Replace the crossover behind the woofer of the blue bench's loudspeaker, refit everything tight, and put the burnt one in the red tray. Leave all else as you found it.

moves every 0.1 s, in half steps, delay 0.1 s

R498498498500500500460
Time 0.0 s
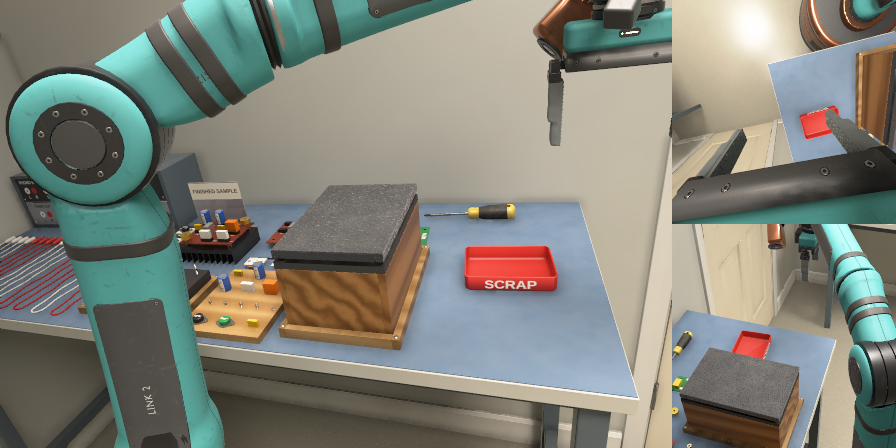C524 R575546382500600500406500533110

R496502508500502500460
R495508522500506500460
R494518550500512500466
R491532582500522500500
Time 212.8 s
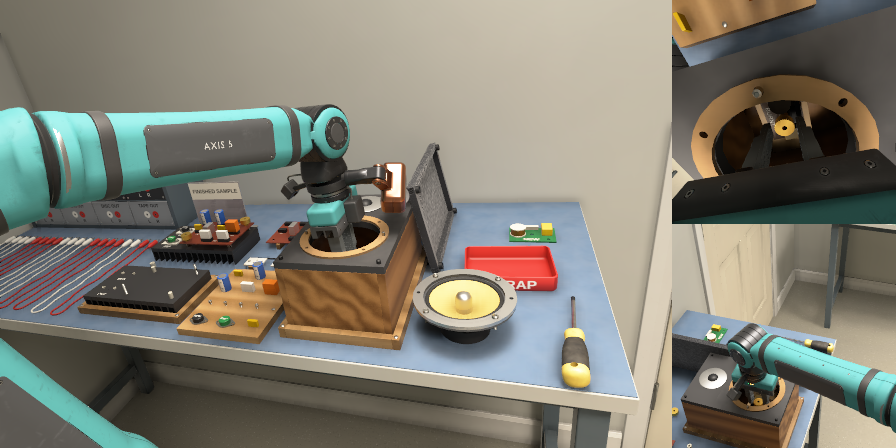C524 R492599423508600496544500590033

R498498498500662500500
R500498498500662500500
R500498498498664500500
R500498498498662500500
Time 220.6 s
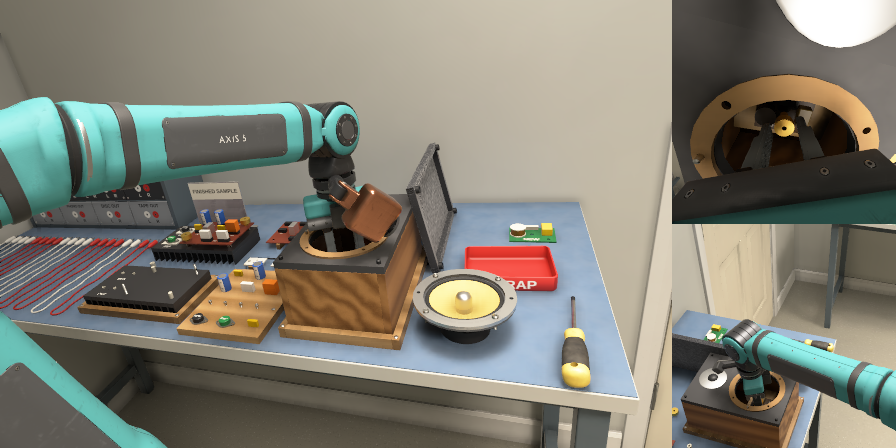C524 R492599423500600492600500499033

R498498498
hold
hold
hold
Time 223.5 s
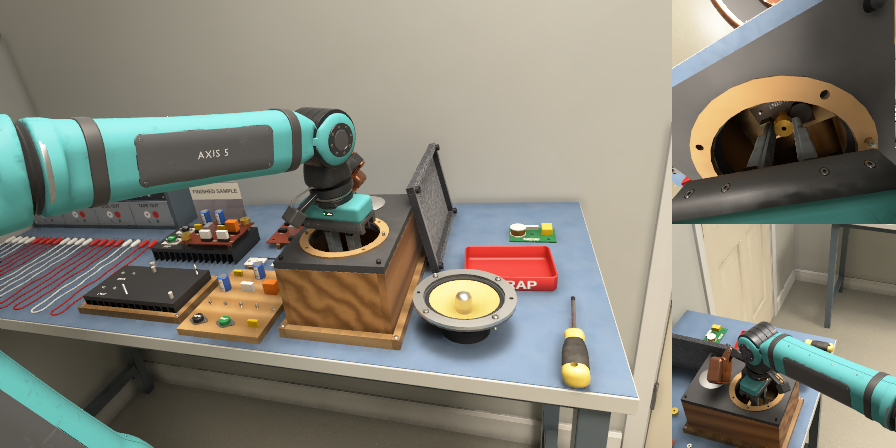C524 R492599424504600508410500543025

R498498496498350500500
R498498496498348500500
R498498496498346500500
R500498496498344500500
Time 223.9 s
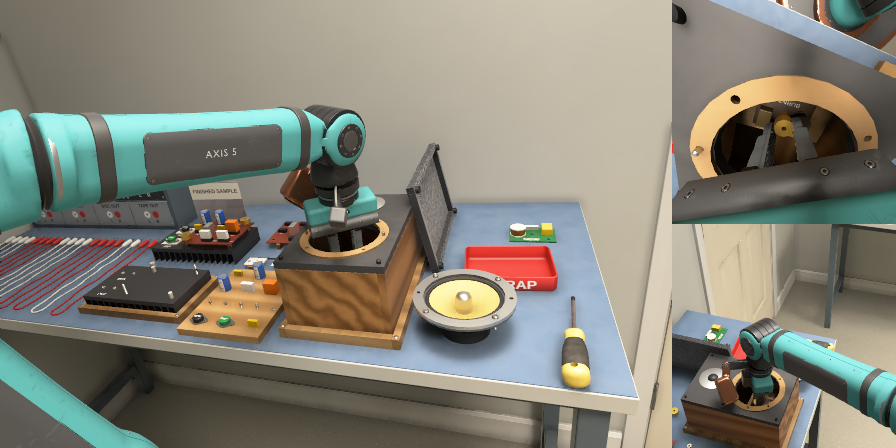C524 R492599424498600509405500469025

R500498496500340500500
R500498496500338500500
R500498498500338500500
R500498498500336500500
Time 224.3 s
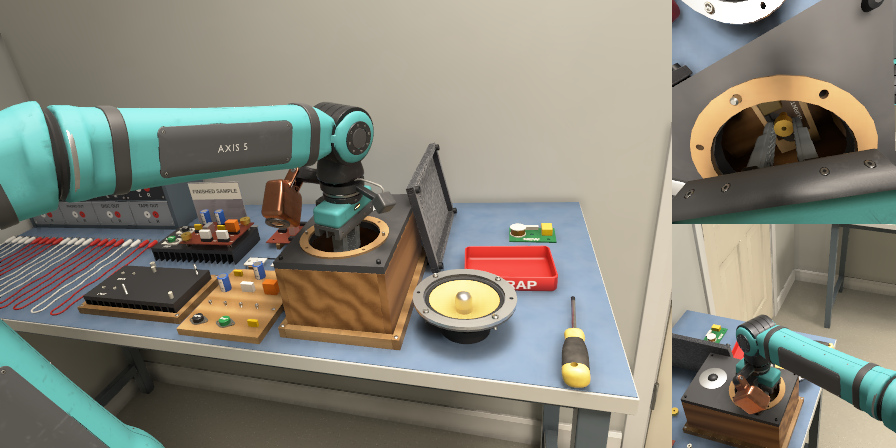C524 R492599424492600503466500406025

R500498498500340500510
R500498498500378500509
hold
hold
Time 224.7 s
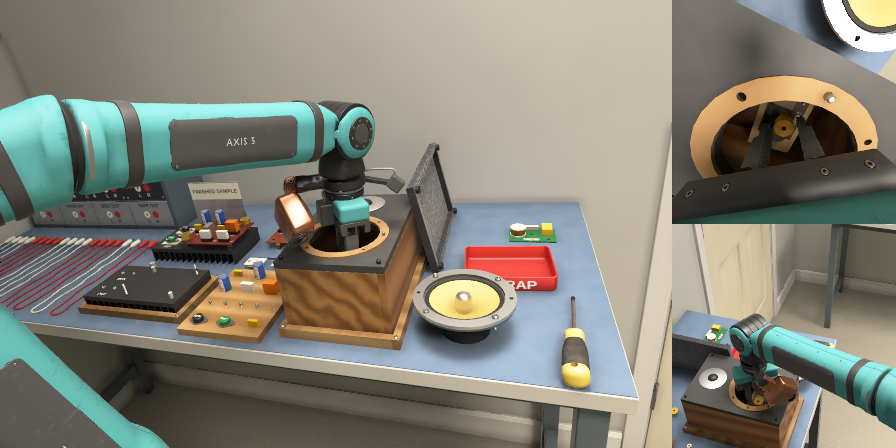C524 R492599423492600497540500409034

R498498498500496500500
R498498498500544500500
R498498498500596500500
R500498498500636498500
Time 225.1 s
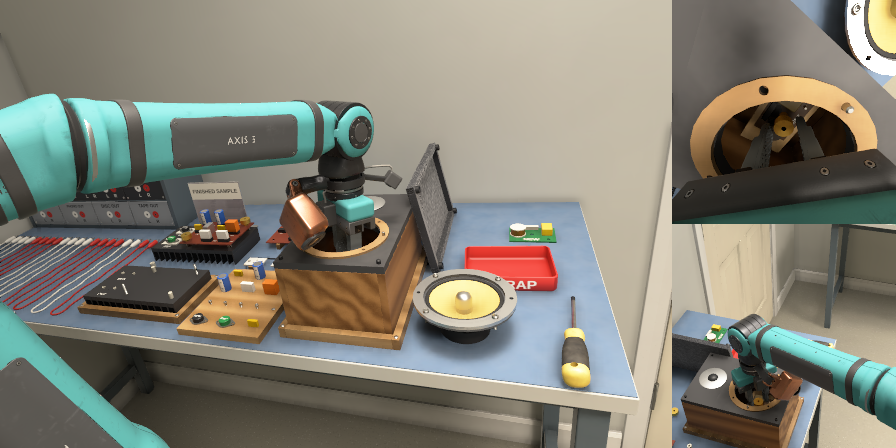C524 R492599423492600497540500408034

R500498498500654500500
R500498498500660500500
R500498500500662500500
R500498500500660500500
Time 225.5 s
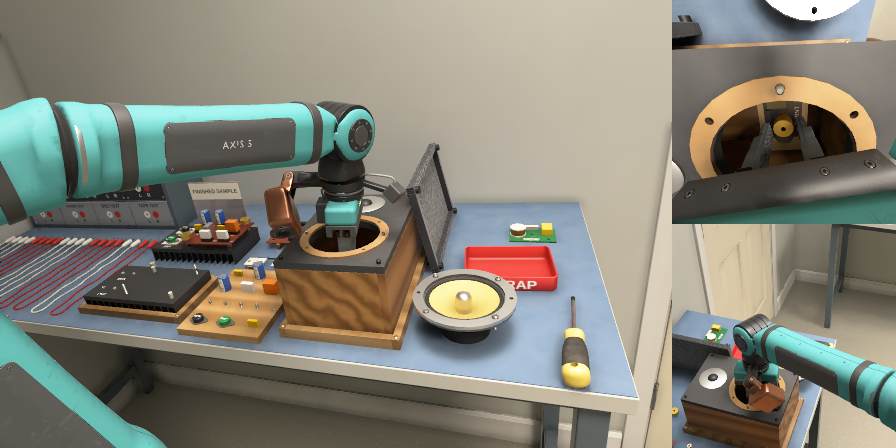C524 R492599423492600503465500406034

R500498500500658500500
R500498498502656500500
R500498498502652500500
R498500498502650500500
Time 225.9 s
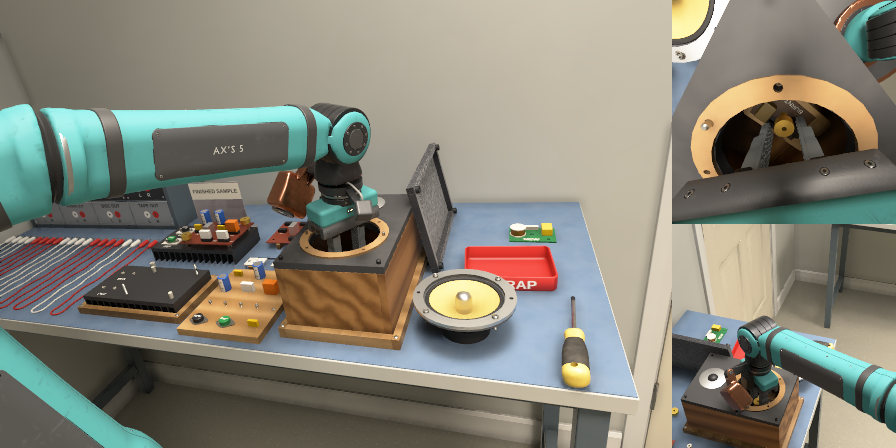C524 R492599424496600507412500452034

R498500498500650498500
R498498498500650498500
R500498498500648498500
R500496498502648498500
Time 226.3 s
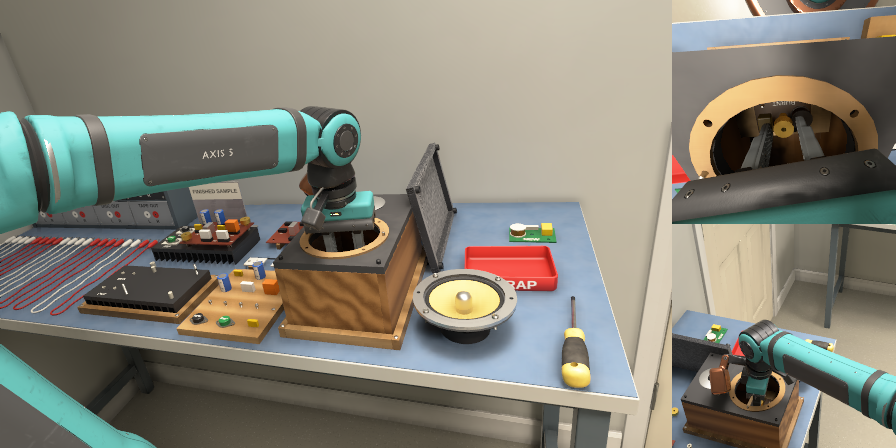C524 R492599423503600507407500536034

R500498498502648498500
R500498498502648498500
R500498498500648500500
R500498498500648500500
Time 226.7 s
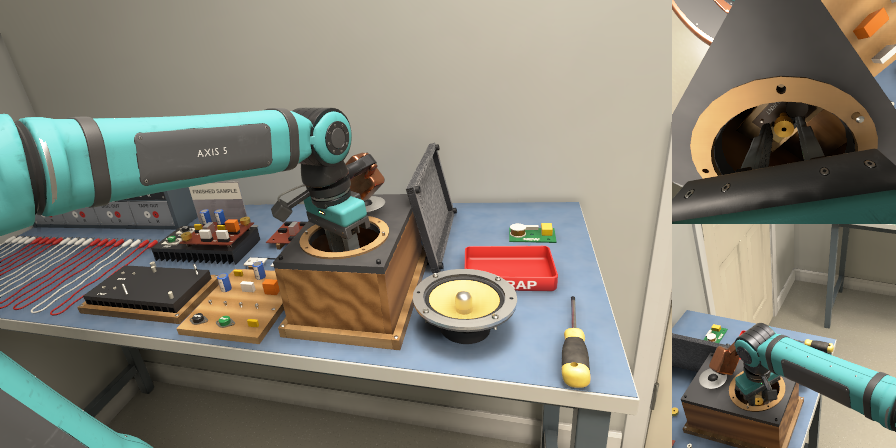C524 R492599423508600504457500590034

R500498498500650500500
R500498498500652498500
R498498498500654498500
R498500498500656500500
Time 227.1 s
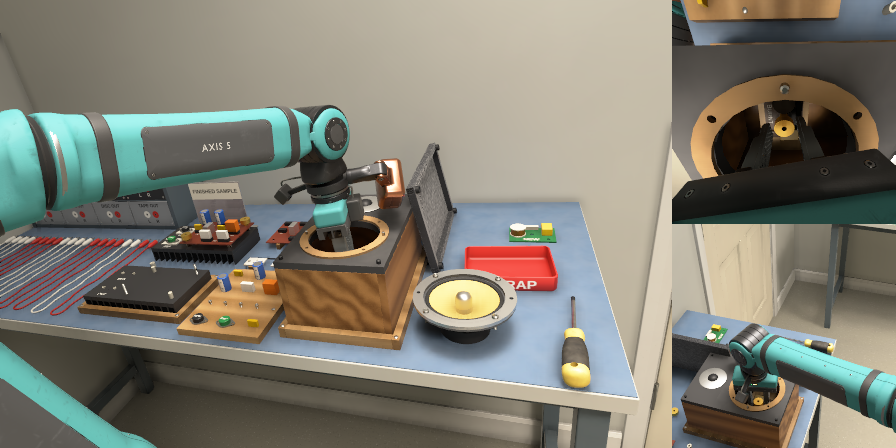C524 R492599423508600497532500595034

R498500498500658500500
R500500498500660500500
R500498498498662500500
R500498498498664500500
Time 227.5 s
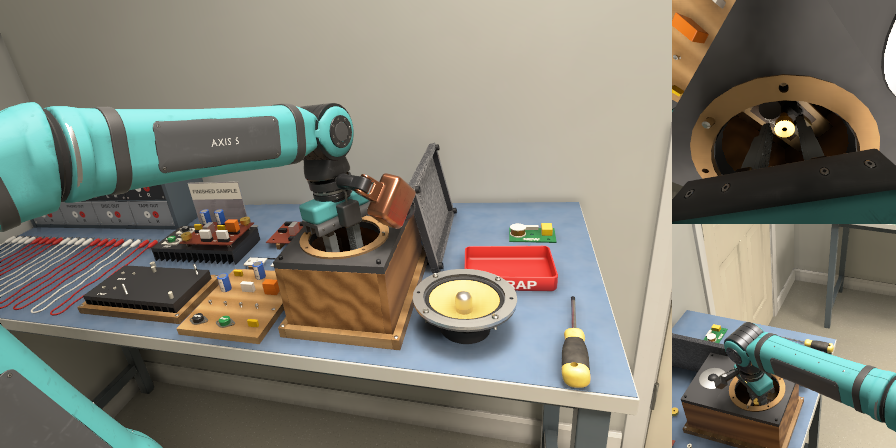C524 R492599423505600493586500551034

R500498498498664500500
R498498498500634500500
R498498498500588500500
hold
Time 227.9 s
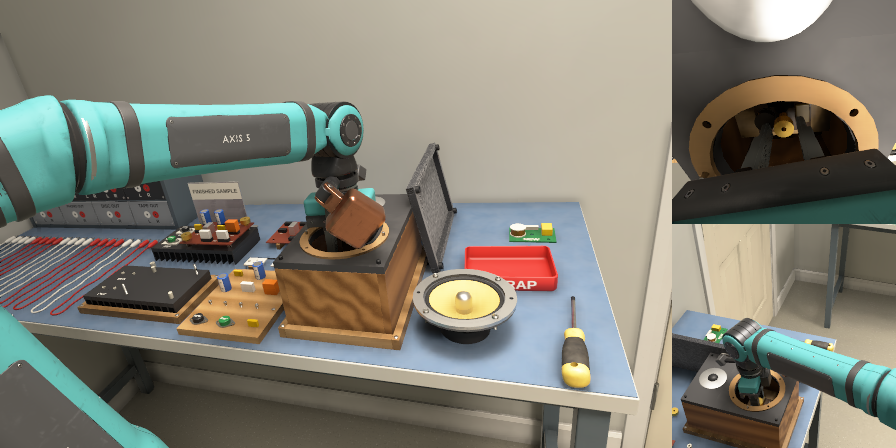C524 R492599423498600492596500472034

hold
hold
hold
hold
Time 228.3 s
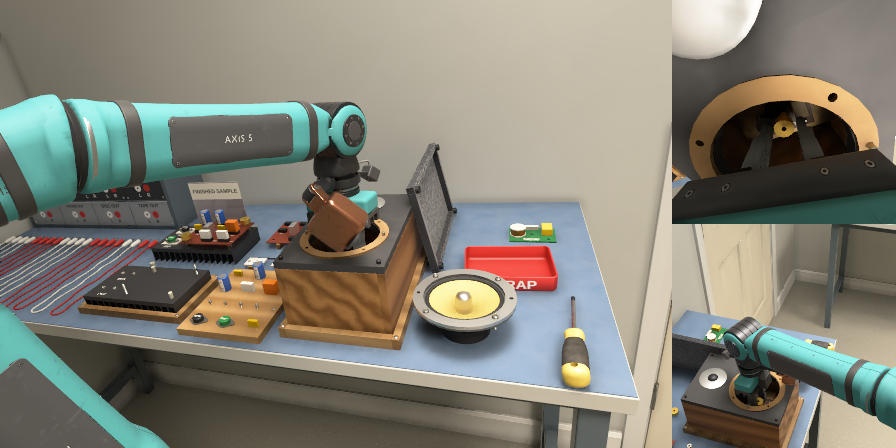C524 R492599423496600492589500454034

R500498498500500500467
hold
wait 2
R500498498500498500500
R500498498500466500500
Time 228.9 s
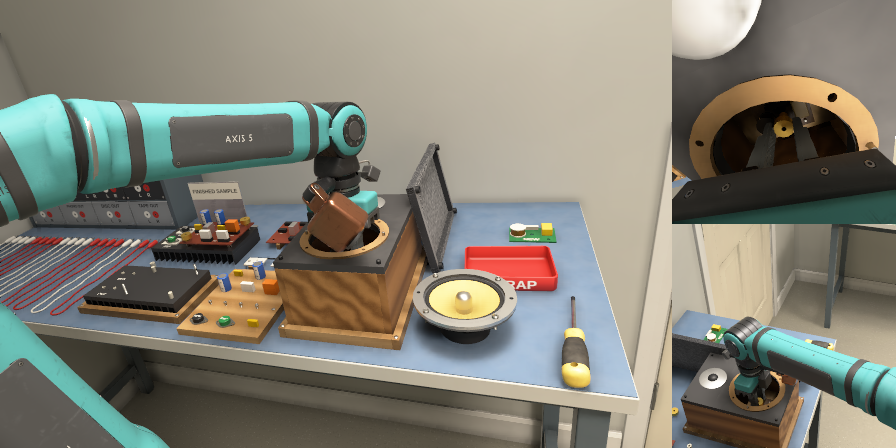C524 R492599423496600492589500454025

R500498498500418500500
R500498498500374500500
R500498498500350500500
R500498498500342500500
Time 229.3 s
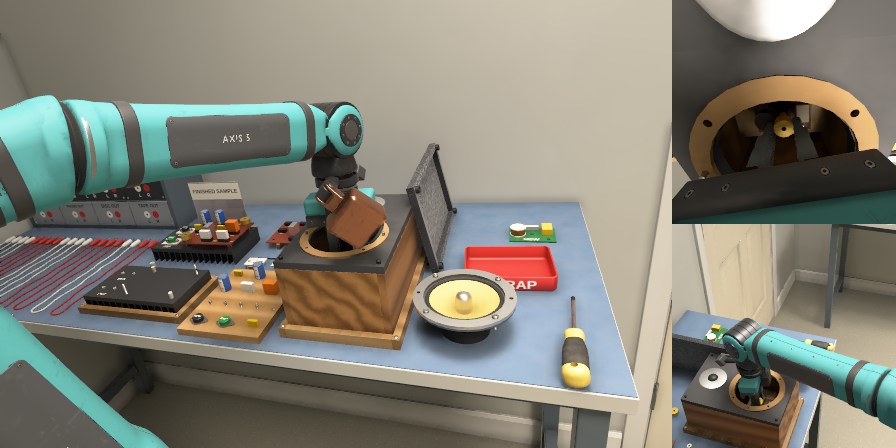C524 R492599423500600491600500502025

R500498498500338500500
R498498498500338500500
R498498498500340500500
R498498498500344500500
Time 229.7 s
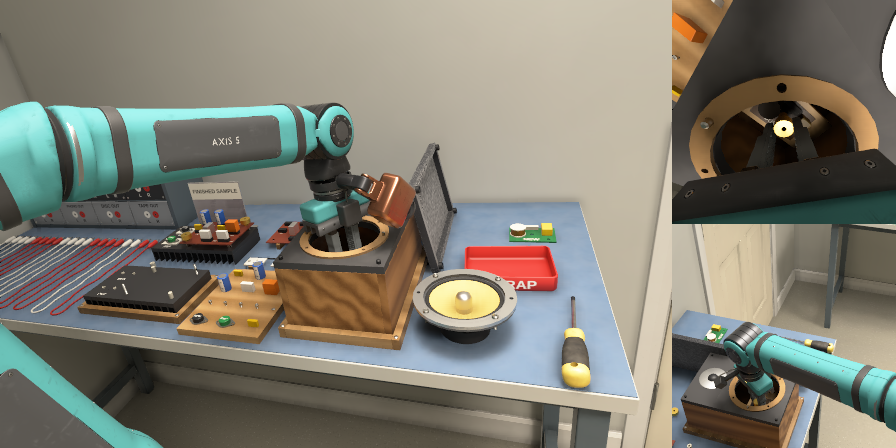C524 R492599423507600494566500575025

R498498498500348500500
R498498498500350500500
R498498498500350500500
R498498498500350500500
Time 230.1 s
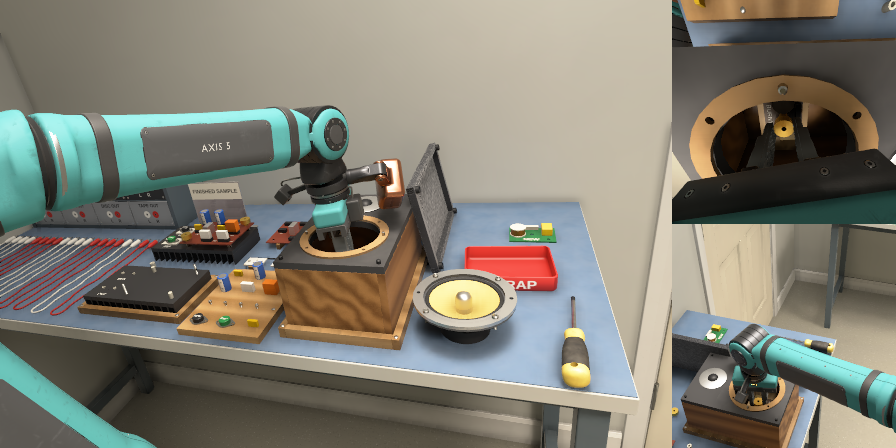C524 R492599423509600501495500600025

R498498498500352500500
R498498498500352500500
R498498498500352500500
R498498498500352500500
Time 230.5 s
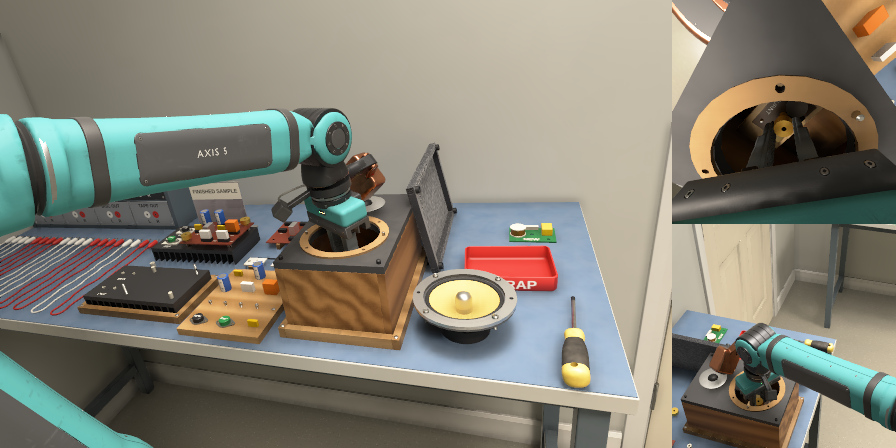C524 R492599424506600507427500569025

R498498498500352500500
R498498496500352500500
R498498496500350500500
R498498496500350500500
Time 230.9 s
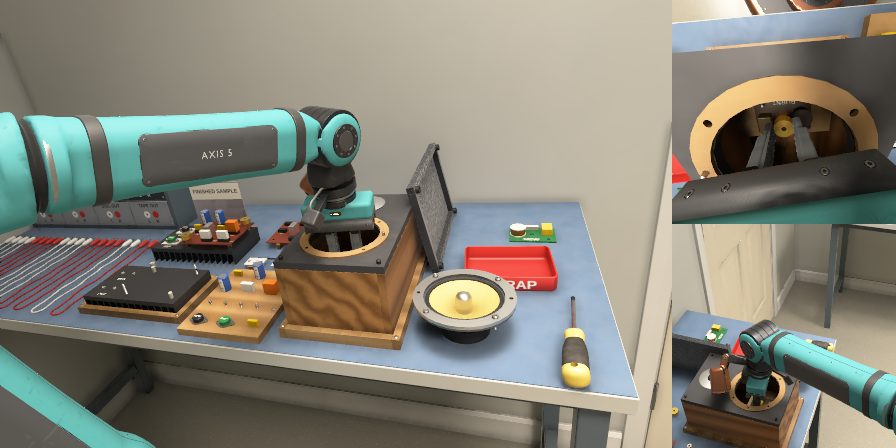C524 R492599424501600509400500509025

R498498496500348500500
R498498496500346500500
R500498496500342500500
R500498496500340500500
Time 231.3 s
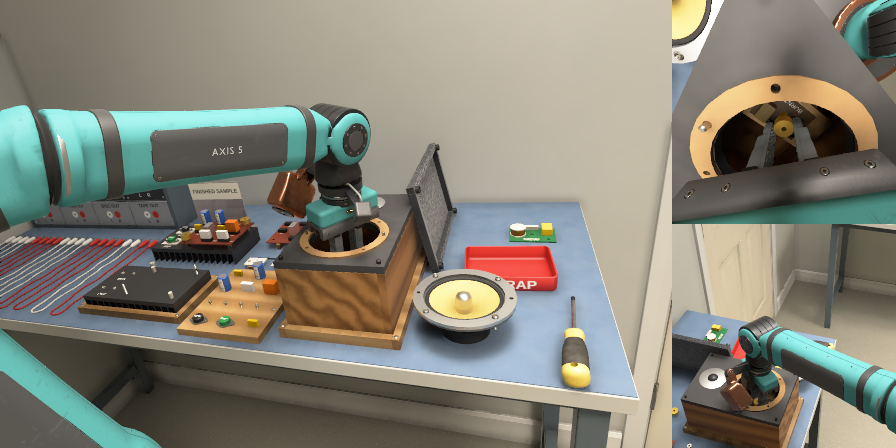C524 R492599424494600507423500437025

R500498496500338500500
R500498498500336500500
R500498498500334500500
R500498498500352500510
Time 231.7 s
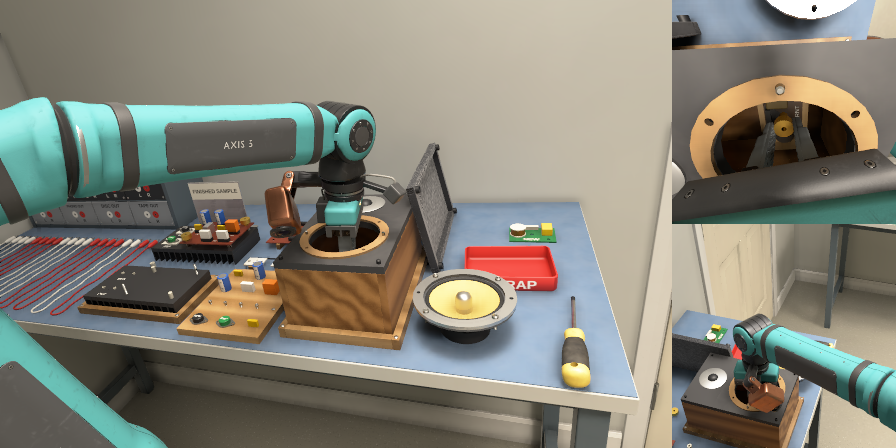C524 R492599423491600501495500400025

R500498498500398500508
R500498498500444500500
hold
R498498498500514500500
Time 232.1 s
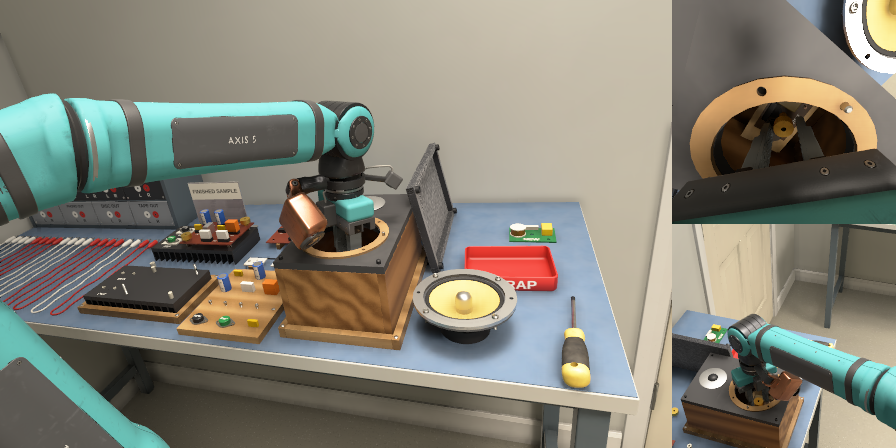C524 R492599423492600496547500412033

R498498498500566498500
R498498498500612498500
R500498498500644498500
R500498500500658500500
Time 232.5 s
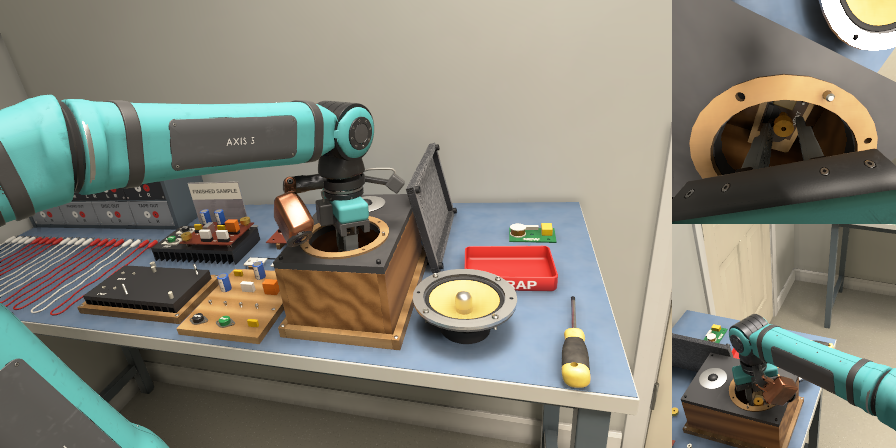C524 R491599423492600498517500402033

R500498500500662500500
R500498500502662500500
R500498498502660500500
R500498498502658500500
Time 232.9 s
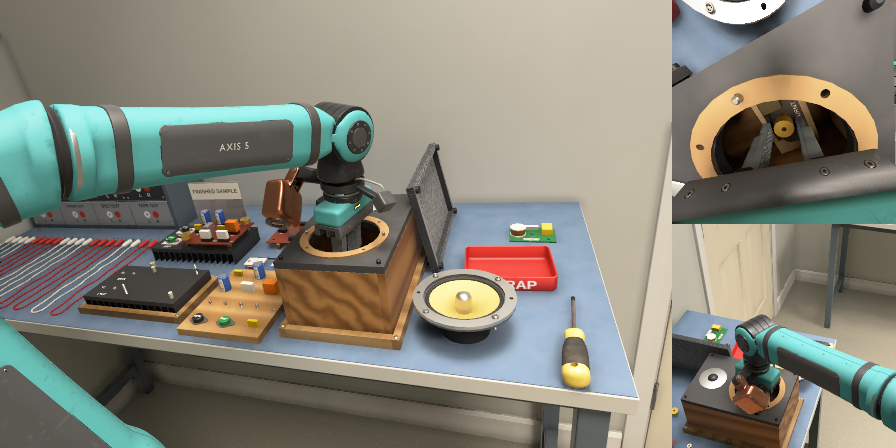C524 R492599424493600505440500420033

R500498498502654500500
R500498498502652500500
R500500498500650498500
R500498498500648498500
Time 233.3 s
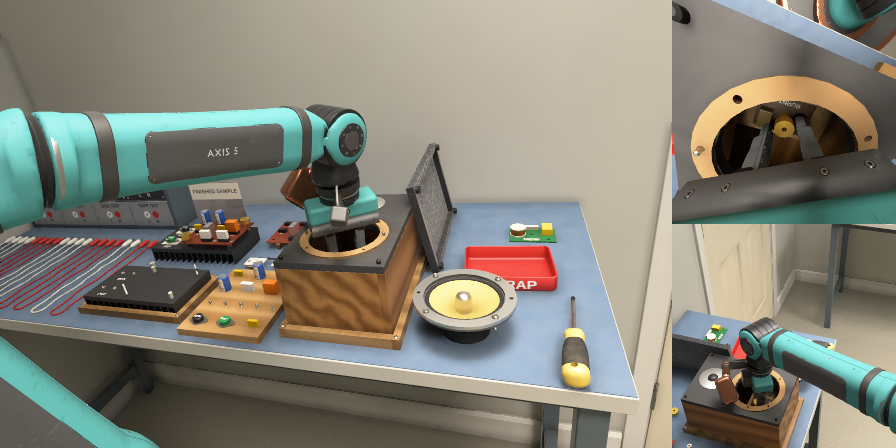C524 R492599423499600508401500487033

R498498498500648498500
R500498498502648498500
R498498498502648500500
R500498498502648500500
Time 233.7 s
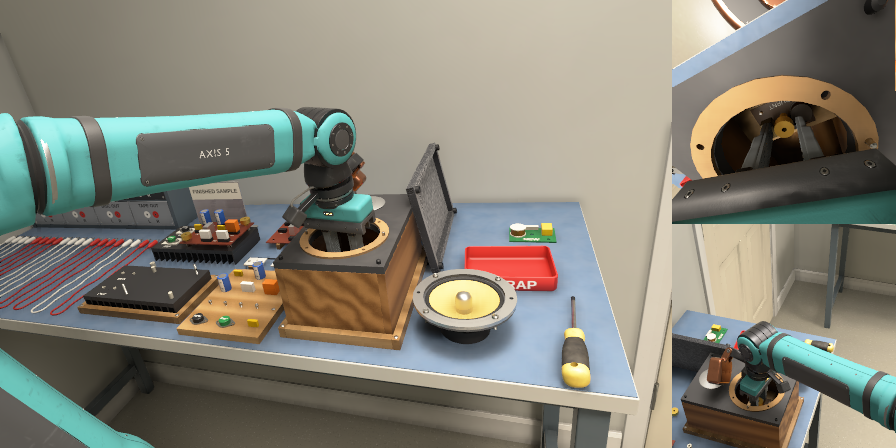C524 R492599423505600506419500559033

R500498498502648500500
R500498498500648498500
R500498498500648498500
R498498498500650498500
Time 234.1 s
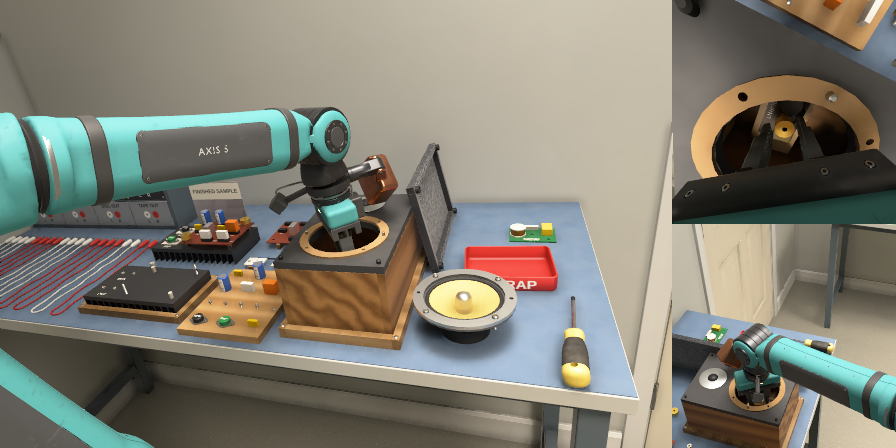C524 R492599423508600502482500598033

R500498498500652500500
R498498498500654500500
R500498498498658500500
R498500500498660500500
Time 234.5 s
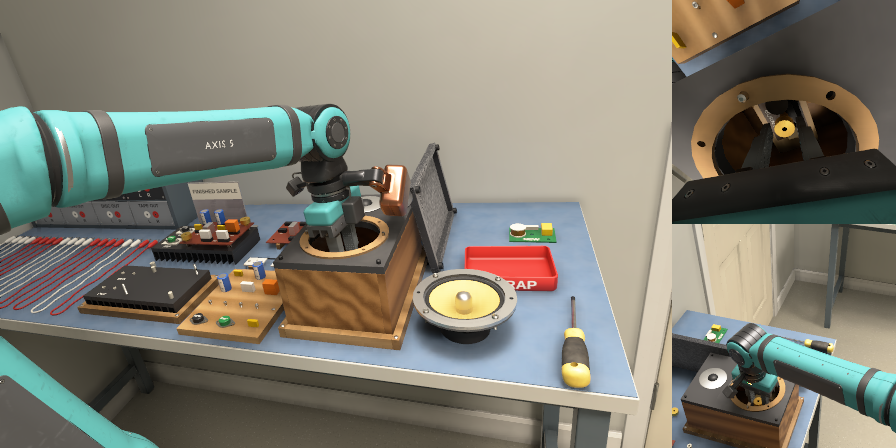C524 R492599423507600495564500577033

R498500498498662500500
R498498498500662500500
R500498498500664500500
R500498498500656500500
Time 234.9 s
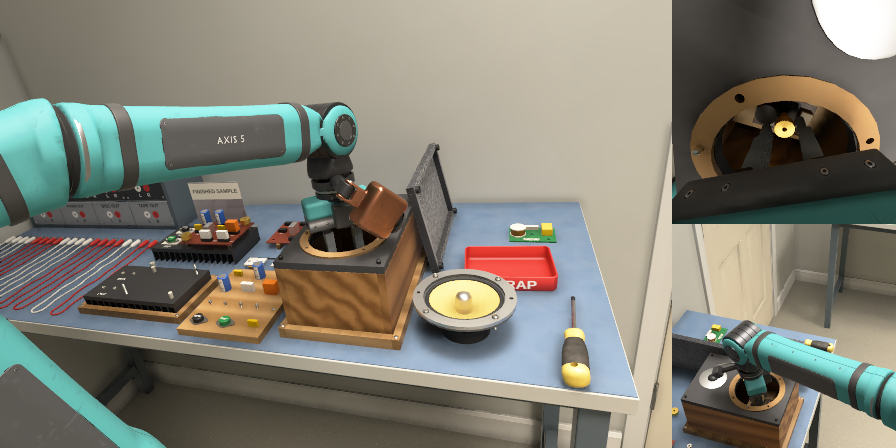C524 R492599423501600492600500504033

R500498500498616500500
R500498498498570500500
hold
hold
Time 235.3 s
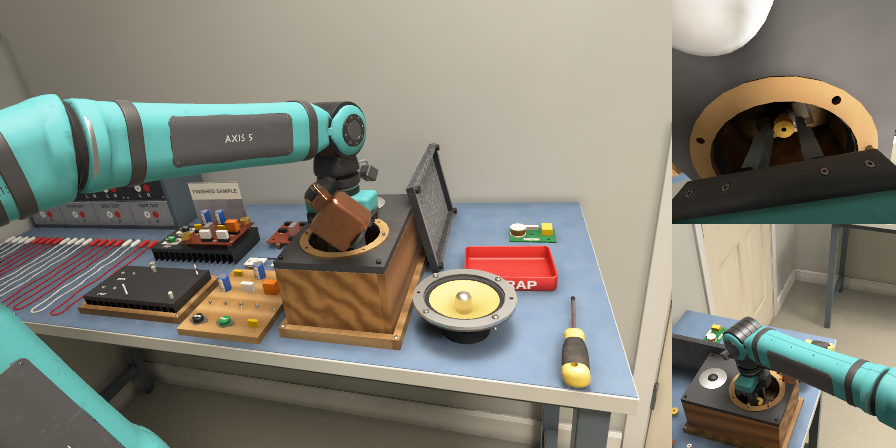C524 R492599423497600492590499456033

hold
hold
hold
R498498498500500500467
hold
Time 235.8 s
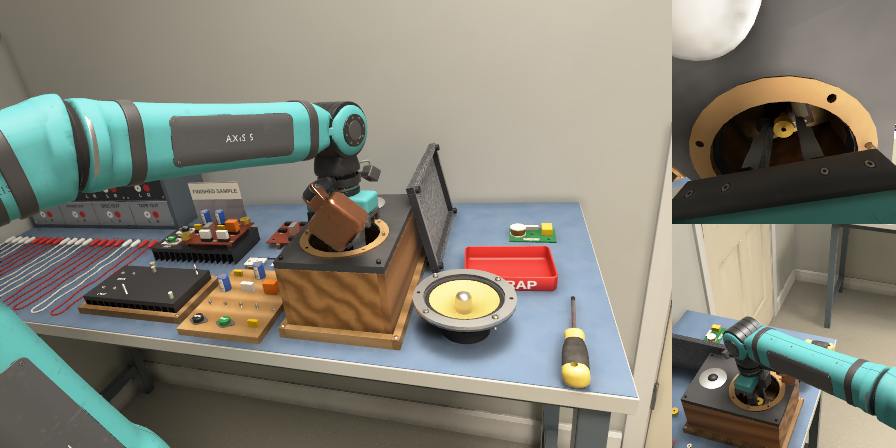C524 R492599423496600492589500454033

hold
hold
R500498498500490500500
R500498498500450500500
R500498498500404500500
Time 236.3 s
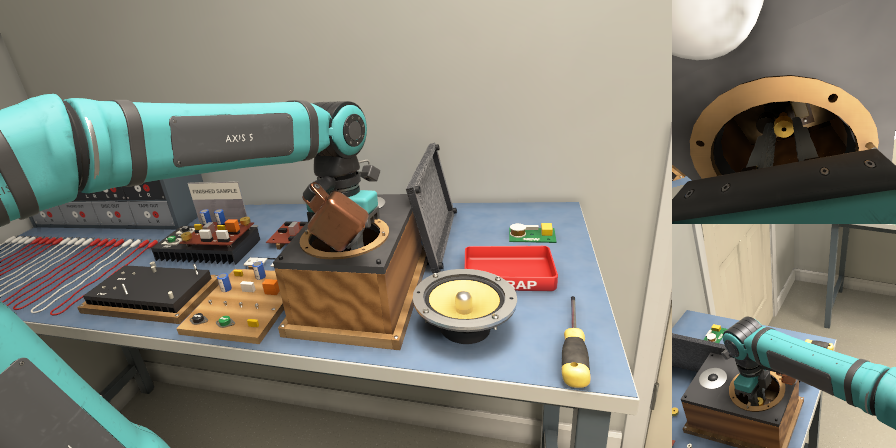C524 R492599423496600492590500456025

R500498498500368500500
R500498498500350500500
R500498498500344502500
R498498498500342502500
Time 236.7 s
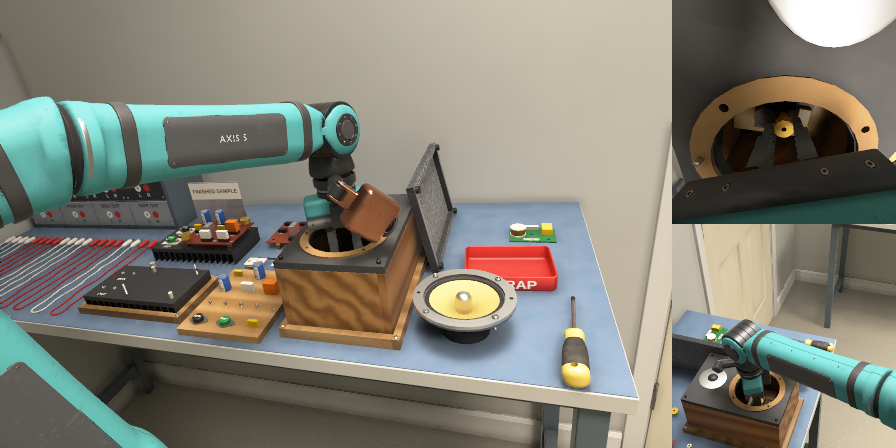C524 R492599423502600491598499517025

R498498498500340502500
R498498498500340502500
R498498498500342502500
R498498498500344502500
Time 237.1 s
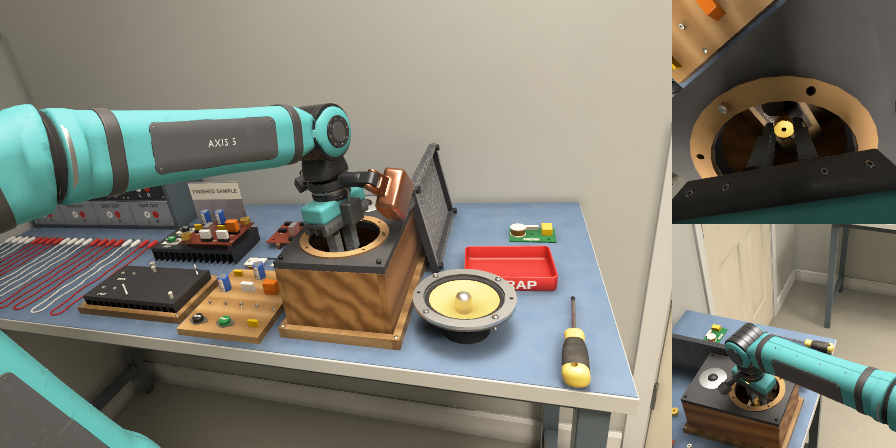C524 R492599423508600495555500584025

R498498498500348500500
R498498498500350500500
R498498498500354500500
R498498498498354500500
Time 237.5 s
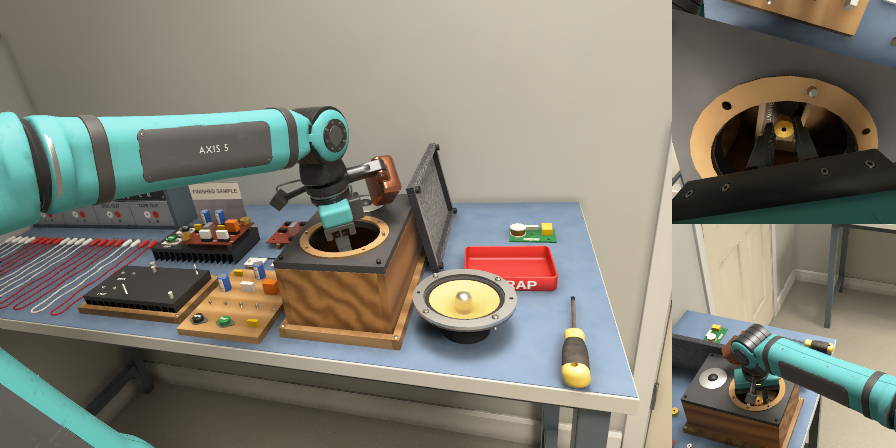C524 R492599423509600502480500598025

R498498498500354500500
R498498498500354500500
R498498498500354500500
R498498498500352500500
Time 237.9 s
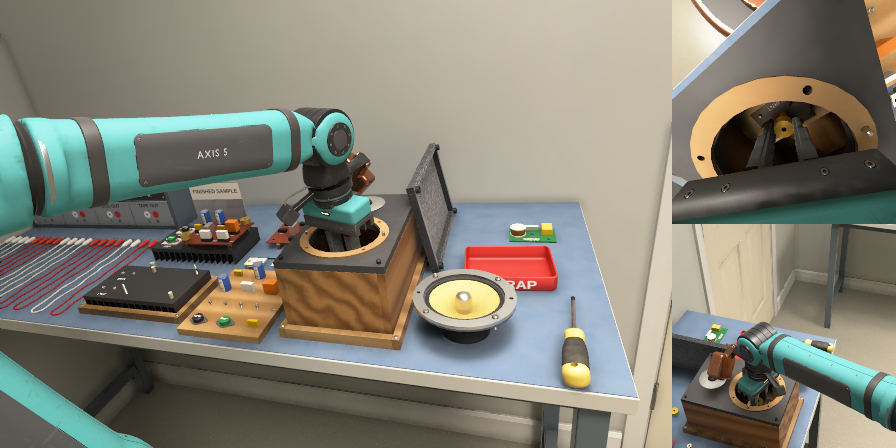C524 R492599424505600507419500558025

R498498498500350500500
R498498498500348500500
R498498498500346500500
R498498498500344500500
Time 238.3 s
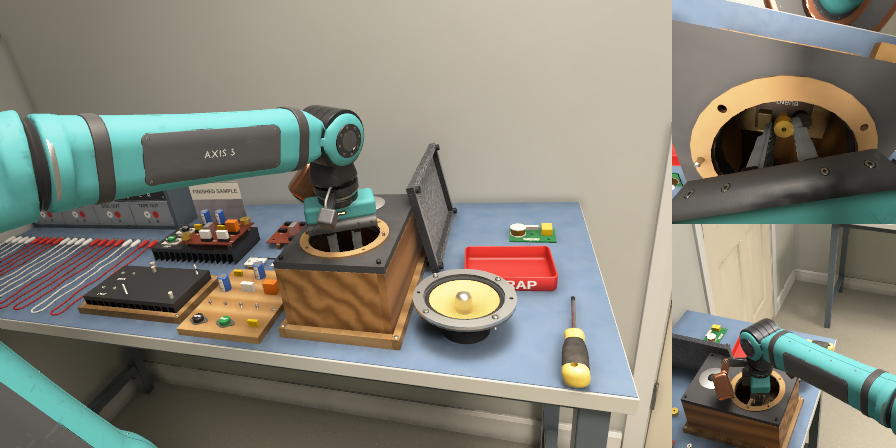C524 R492599424499600509401500485025

R500498498500356500500
R500496498500396500500
R500492498
R500488498500474500500
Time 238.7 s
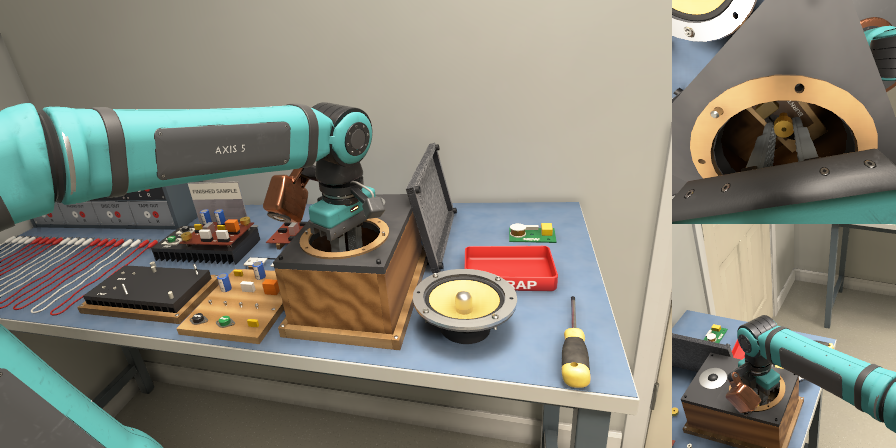C524 R492599424494600506433500426025

R500486498
hold
hold
hold
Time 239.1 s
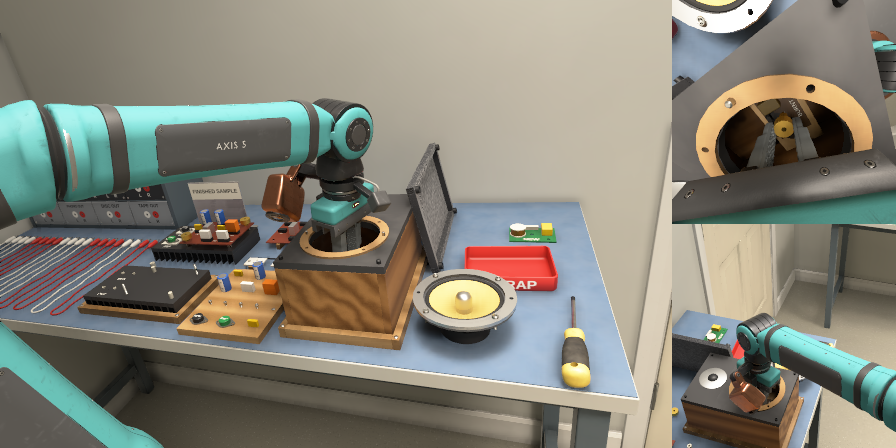C524 R492598424493600505438500421025

R498496498
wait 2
R500480498
R500462498500498500500
R500430498500494500500
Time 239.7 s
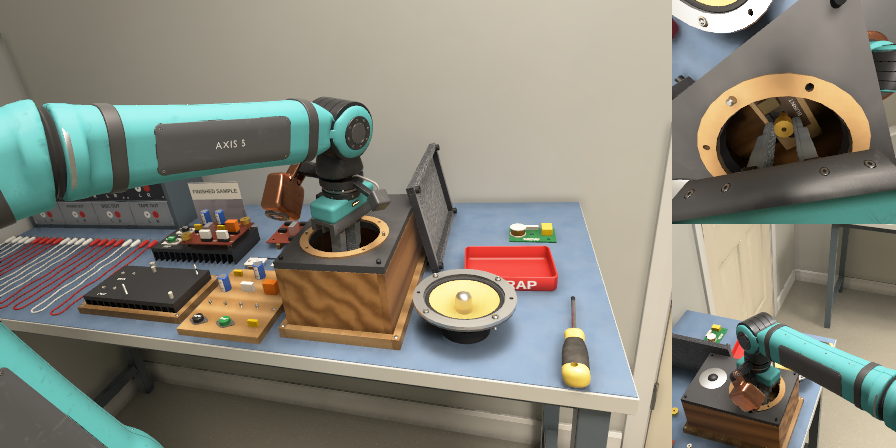C524 R492596424493600505438500421025

R498402498500488500500
R498382498500484500500
R498376500500482500500
R497394518500482500500
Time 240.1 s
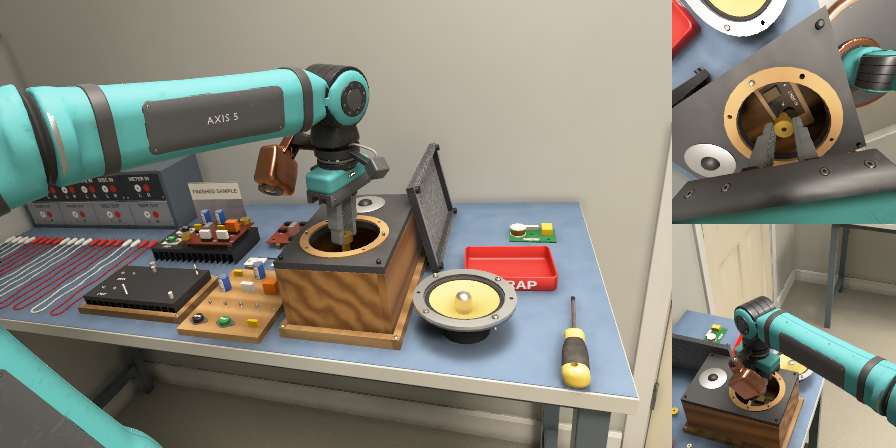C524 R492581424493600505444500417025

R495418542500480500500
R493450580500478500500
R490474612500476500500
R489490636500476500500
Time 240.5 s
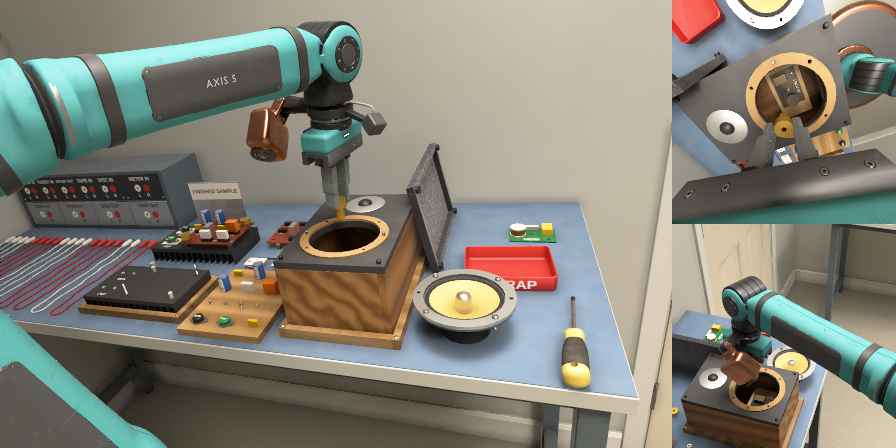C524 R491571433493600504453500412025

R487496649500476500500
R485504645500478500500
R486510631502482502500
R489518598502488502500
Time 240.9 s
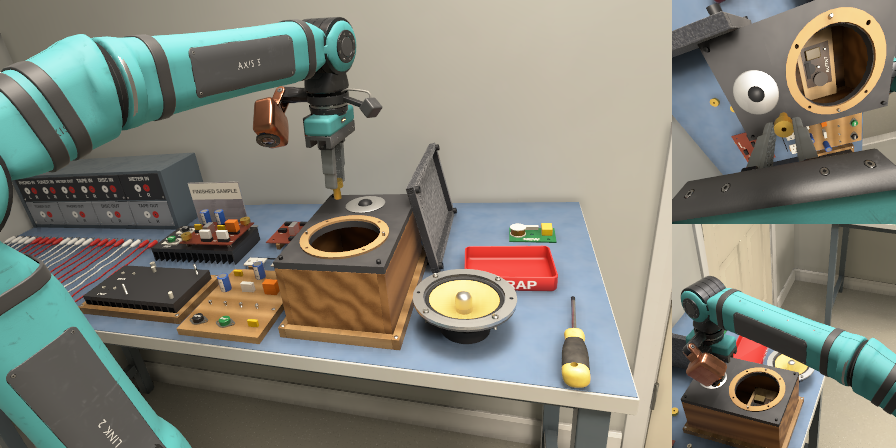C524 R490571451492600502462499407025

R492522566502492502500
R495526536502496500500
R497526516
R498524506
